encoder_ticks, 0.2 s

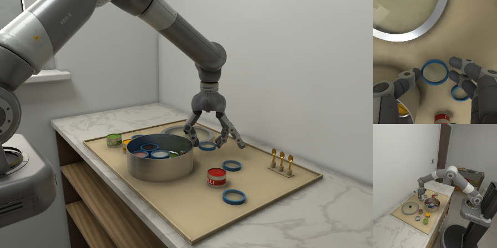R joints -20 45 -22 84 1 64 21, 691 55 919, 0 0 -100, 70 -71 1, 55, tips 0 -40 175, 30 36 177, 0 38 178, -30 113 166. Torso joints 761. Base. Camera 25 -630 1300, 61 73 -32, 77 -64 1
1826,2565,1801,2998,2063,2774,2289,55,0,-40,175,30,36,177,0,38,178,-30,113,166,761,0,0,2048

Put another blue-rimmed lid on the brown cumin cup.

1807,2507,1821,3014,2011,2812,2208,40,0,-38,175,30,35,177,0,35,178,-30,107,170,761,0,0,2048
